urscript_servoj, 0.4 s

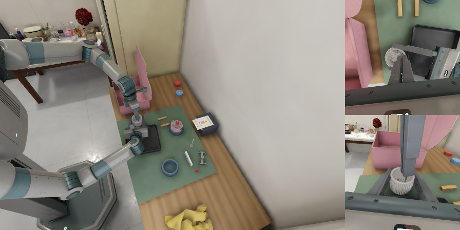R joints 12 -6 -12 85 -119 68 -72, 580 125 53, 24 91 -34, 97 -25 1, 65. L joints 64 32 -82 103 64 -80 76, 581 104 93, 9 -12 -99, 10 -99 12, 4. Torso joints 823. Base. Camera 488 -554 989, 27 54 -80, 92 -38 6
servoj([0.2057, -0.1043, -0.2164, 1.4881, -2.0735, 1.1786, -1.2632]) # right
rq_move(126) # right
servoj([1.1087, 0.5580, -1.4380, 1.8019, 1.1187, -1.4048, 1.3304]) # left
rq_move(248) # left
set_torso([0.823])
set_base([0.000, 0.000, 0.0000])

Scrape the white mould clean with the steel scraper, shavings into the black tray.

servoj([0.2067, -0.1067, -0.2247, 1.4734, -2.0800, 1.1825, -1.2666]) # right
rq_move(144) # right
servoj([1.1595, 0.5732, -1.4258, 1.8294, 1.1909, -1.4093, 1.2665]) # left
rq_move(255) # left
set_base([0.000, 0.000, 0.0002])
